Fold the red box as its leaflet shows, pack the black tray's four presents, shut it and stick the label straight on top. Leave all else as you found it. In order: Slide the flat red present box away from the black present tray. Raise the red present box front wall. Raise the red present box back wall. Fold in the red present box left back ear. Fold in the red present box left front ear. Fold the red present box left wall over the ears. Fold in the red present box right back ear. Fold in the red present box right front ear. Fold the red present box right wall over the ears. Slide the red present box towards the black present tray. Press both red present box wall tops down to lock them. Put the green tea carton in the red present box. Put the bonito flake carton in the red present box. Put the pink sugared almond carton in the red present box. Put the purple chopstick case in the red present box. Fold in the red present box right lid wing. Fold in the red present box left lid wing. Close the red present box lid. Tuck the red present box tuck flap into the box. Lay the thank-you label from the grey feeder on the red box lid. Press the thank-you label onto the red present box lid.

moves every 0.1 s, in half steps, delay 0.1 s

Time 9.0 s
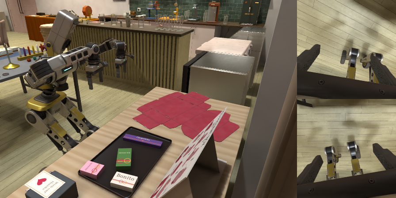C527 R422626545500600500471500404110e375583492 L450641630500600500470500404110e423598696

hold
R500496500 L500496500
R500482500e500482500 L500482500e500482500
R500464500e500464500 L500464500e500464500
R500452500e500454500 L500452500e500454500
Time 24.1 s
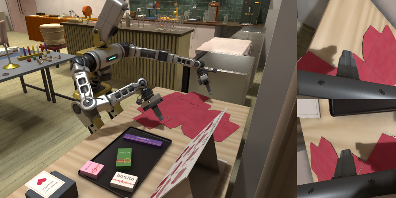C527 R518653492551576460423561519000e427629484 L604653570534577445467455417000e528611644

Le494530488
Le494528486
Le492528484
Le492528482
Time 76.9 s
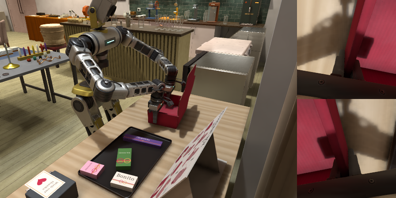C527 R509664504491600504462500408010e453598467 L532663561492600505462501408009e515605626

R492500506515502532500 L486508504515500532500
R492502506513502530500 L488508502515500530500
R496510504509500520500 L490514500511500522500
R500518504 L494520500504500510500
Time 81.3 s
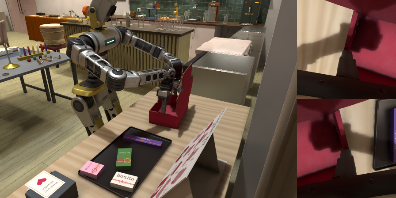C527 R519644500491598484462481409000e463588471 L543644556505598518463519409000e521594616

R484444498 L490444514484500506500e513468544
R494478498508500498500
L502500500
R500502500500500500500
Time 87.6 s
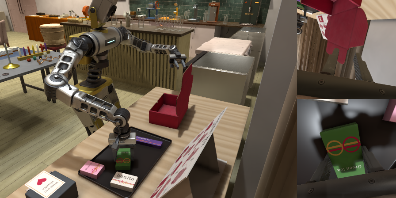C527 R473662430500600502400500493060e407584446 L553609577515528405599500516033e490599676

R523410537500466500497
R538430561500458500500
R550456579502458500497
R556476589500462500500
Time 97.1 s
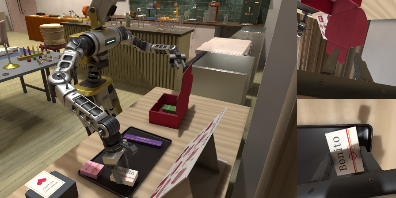C527 R476653401518598494469500405057e409579445 L553609577515528405599500516033e490598676

R538464585500504500497e486484496
R545486599
R547490601
R547492601502502500500
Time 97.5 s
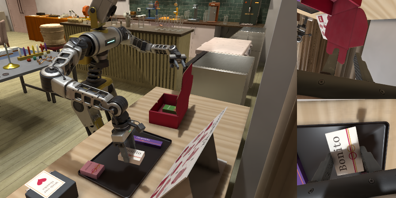C527 R485645422518598493467500406057e407578445 L553609577515528405599500516033e490599676

R547492601
R545492601
R545492601500502500500
R545492599
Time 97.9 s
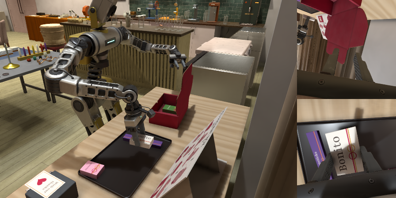C527 R494644441518598494466500406057e413580445 L553609577515528405599500516033e490598676

R545492601502502500500e552510507
R545492601502502500500
R547490599500502500500
R545492601500502500500
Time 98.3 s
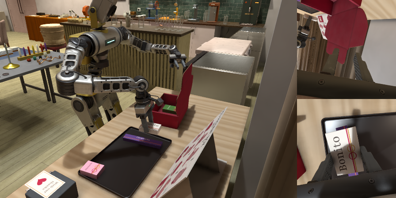C527 R503642462518598494464500407057e426583448 L553609577515528405599500516033e490598676

R545492601500502500500
R545492599500502500500
R545492599502502500500
R541494601502502500500e575510540
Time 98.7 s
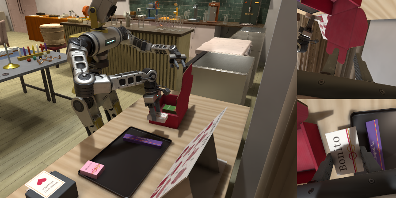C527 R514640486518598493463500407057e441587454 L553609577515528405599500516033e490598676

R537496603e575508546
R533498605e573508552
R529502605500500500500
R524502593
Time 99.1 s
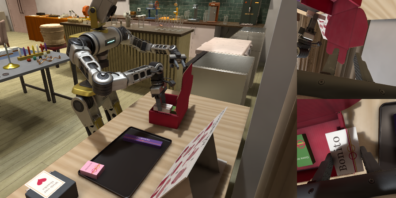C527 R520640506517598493462500408057e457589465 L553609577515528405599500516033e490598676

R518502576
R511502544
hold
R500500500
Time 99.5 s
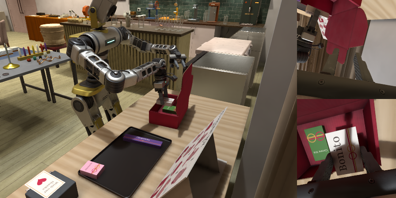C527 R523640519517598493462500408057e463591472 L553609577515528405599500516033e490598676

hold
R502500498
R512504488
R519512480
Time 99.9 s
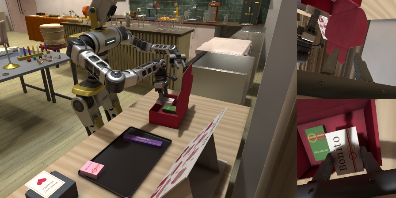C527 R524640518518598493462501408057e463591472 L553609577515528405599500516033e490598676

R516536484
R506562494
R500586500
R498596500
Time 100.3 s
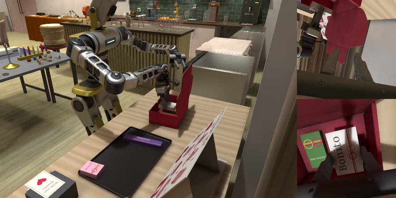C527 R526652516517598493462501408057e461595473 L553609577515528405599500516033e490598676

R498586500e494530514
R500564500
R500536500
R500514500500500500516
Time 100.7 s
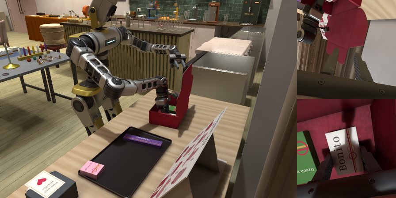C527 R526665516518598493462500408057e460600476 L553609577515528405599500516033e490598676

hold
hold
R498510500
hold
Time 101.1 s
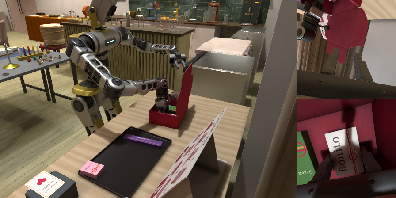C527 R526666516518598493462500408073e460600476 L553609577515528405599500516033e490599676

hold
hold
hold
R500472498
R500438498
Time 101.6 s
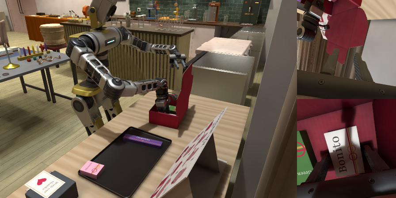C527 R526663516517598493462500408073e460600476 L553609577515528405599500516033e490599676

R502406500
R496398496500502500508
R475410477500506500500e489458464
R453434455500510500511
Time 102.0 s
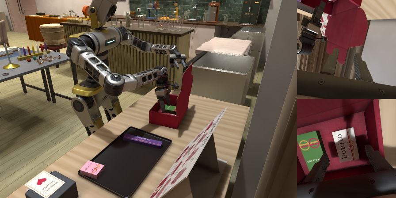C527 R522643513518598493459500409091e460592470 L553609577515528405599500516033e490598676

R434462436500514500500
R424484426500518502506
R420496422500524502500
R422500418500530502500
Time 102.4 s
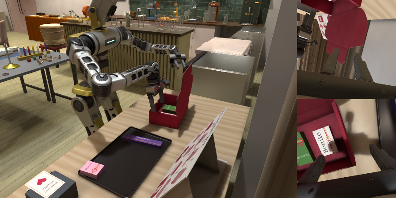C527 R509640499517598491448501414097e445590457 L553609577515528405599500516033e490598676

R426504414500536500500
R432506412500540500500e413480460
R432508412500544502500e415478468
R432508412500544502500e413476474
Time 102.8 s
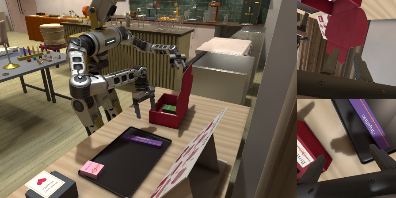C527 R494641481513598487426501433097e426586448 L553609577515528405599501516033e490599676

R430510412500544500500e411472480
R432510412500544500500
R432508412500544502500
R432508410498544502500
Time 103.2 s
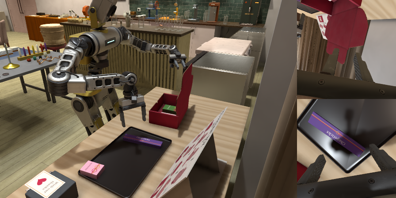C527 R479643462508598484408501460097e408580445 L553609577515528405599500516033e490599676

R430508410498544500500
R430508412500544500500
R432508412500544500500
R432508414500544500500
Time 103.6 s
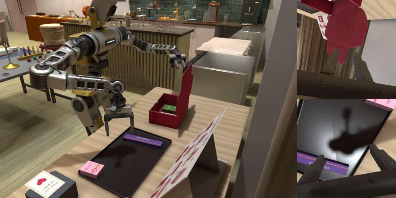C527 R463644440501598481400500496097e394573446 L553609577515528405599500516033e490599676

R430508414500544500500
R430508412500544500500
R432514414500542500500
R436522420500538500500
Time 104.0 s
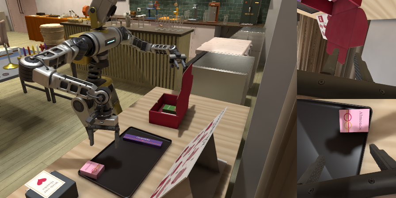C527 R448647421495598482404500528097e386567447 L553609577515528405599500516033e490598676

R451542441500526502500
R469554463498512502500
R488540484
R498514496
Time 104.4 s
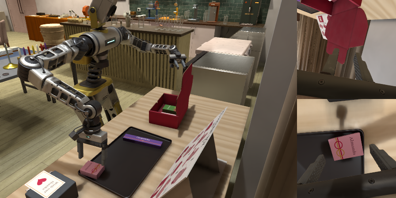C527 R443655414493598482407500536097e387568447 L553609577515528405599500516033e490598676

R500500500500500500500
hold
R500500500
R500504500
R500520502
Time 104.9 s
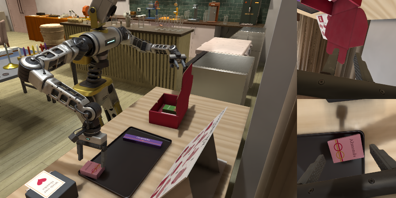C527 R442655414493598482407500536097e387568447 L553609577515528405599500516033e490598676

R500536502500502500497
R500540500
R498532500500500500497
R500520500500500498497
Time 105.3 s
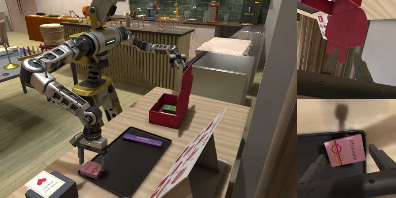C527 R442663414493598483407500537093e389571447 L553609577515528405599500516033e490598676

R500512500500500500497
R500506500500500500497
hold
R500500500500500500497
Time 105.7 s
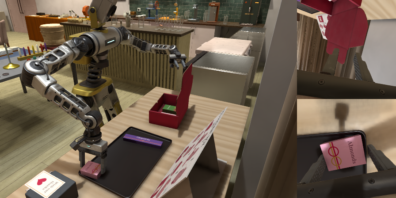C527 R442665414493598483407500537088e390572447 L553609577515528405599500516033e490598676

hold
R502500500500498500497
hold
R502500500500500498497
hold
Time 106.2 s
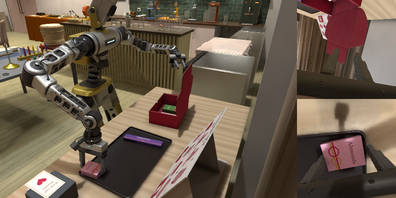C527 R442665414493598483407500537086e390572447 L553609577515528405599500516033e490598676

R500500502500498500497
R500500502500498500497
hold
hold
R500500500500498500497
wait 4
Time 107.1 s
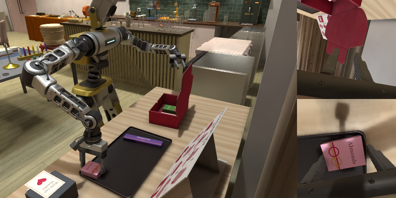C527 R442664414493598483407500537086e390572447 L553609577515528405599500516033e490598676

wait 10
R500500500500498500511
hold
hold
hold
hold
hold
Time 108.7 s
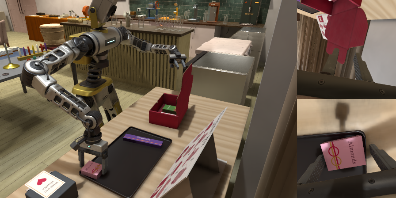C527 R443664414494598482407500536097e390572447 L553609577515528405599500516033e490598676

R500496500
R500482500
R500466500
R500456500
R500456500
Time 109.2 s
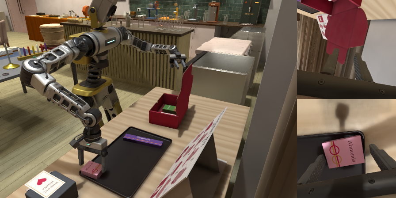C527 R442658414494598482407500536097e387569447 L553609577515528405599500516033e490598676

R500474500
R500492500
hold
hold
R504504498498502502500
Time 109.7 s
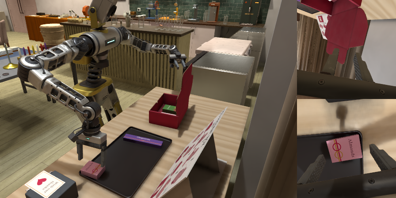C527 R442655414493598482407500536097e386568447 L553609577515528405599500516033e490598676

R508508498496504504500
R506520498
R502530500498500500497
R498534500
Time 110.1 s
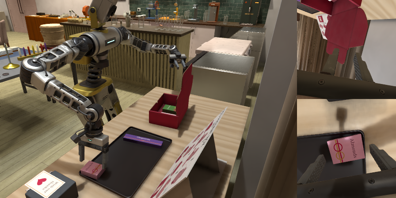C527 R443660414492598481407500538094e389571447 L553609577515528405599500516033e490598676

R500530500500500500500
R502522500500500500497
R500512500
R498504500500500500497
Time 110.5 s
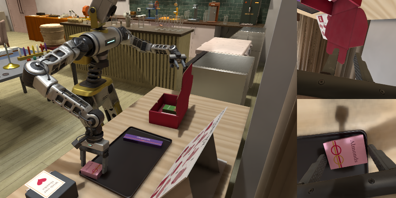C527 R443664414492598480407500538091e390573447 L553609577515528405599500516033e490598676

R500502500
R500502500500500500497
hold
R500500500500500500497
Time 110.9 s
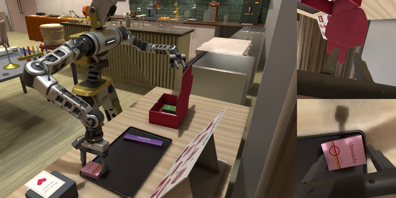C527 R443664414492598480408500538085e390573447 L553609577515528405599500516033e490598676

hold
R502502500500500500497
hold
R502502502500500498497
hold
R500502500500498498497
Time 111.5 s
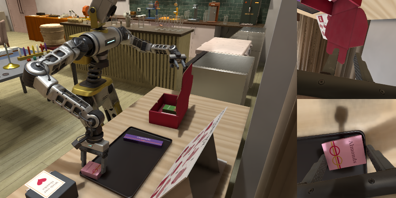C527 R443664414491598480408500539084e390573447 L553609577515528405599500516033e490598676

hold
R502502500500500500497
R502504502500500500497
R502504502500498498497
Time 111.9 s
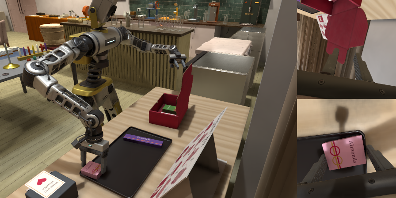C527 R443663414491598480408499539083e390573447 L553609577515528405599500516033e490598676

hold
hold
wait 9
R500502500502500500514
hold
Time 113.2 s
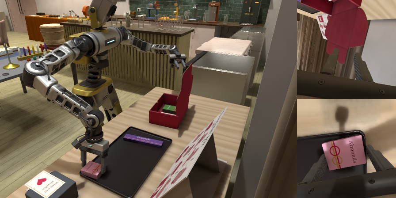C527 R443663414491598480408499538083e390573447 L553609577515528405599500516033e490598676

hold
R500502500
R500500500
hold
R500494500
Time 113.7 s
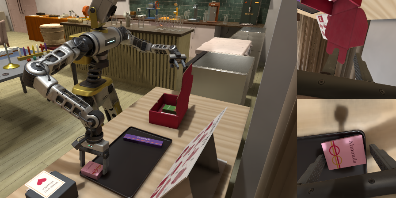C527 R443664414491598481408499538097e390573447 L553609577515528405599500516033e490598676

R500482500
R500468500
R500460500
R500462498
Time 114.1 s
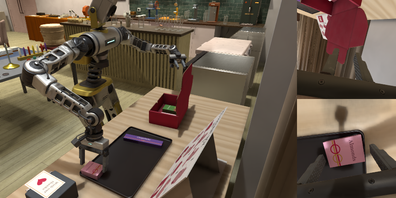C527 R443659414491598481408499538097e389570447 L553609577515528405599500516033e490598676

R500478500
R500494500
hold
hold
R504520498500502498500
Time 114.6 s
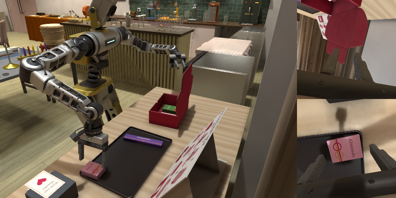C527 R443655414491598481408499538097e388569447 L553609577515528405599500516033e490598676

R506536498500504498497
R504540498
R500532498500500500497
R498520500
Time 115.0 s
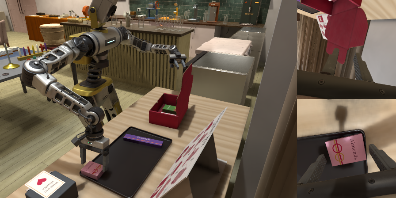C527 R444662414492598481408500540092e390573447 L553609577515528405599500516033e490598676

R500512500500500500497
hold
R502502500500500500497
hold
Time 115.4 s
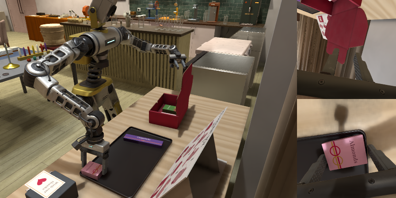C527 R444664414492598482408500540086e391574447 L553609577515528405599500516033e490598676

R500500500500500500497
hold
R500500500500500500497
hold
